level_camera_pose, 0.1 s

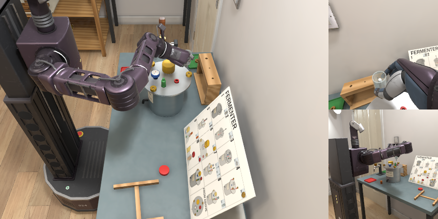R 97 703 878, 35 70 62, 87 0 -49, 18, tips 13 18 104, 13 59 105, 5 38 53, -8 35 48, -18 34 44. Base. Camera 1722, 1 76 65, 100 -1 0
R524676470535570562587500451018t500500500i500500500m500500500r500500500l500500500 B500500500

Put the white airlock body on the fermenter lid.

R518675461535571562587500451002t500513497i501487497
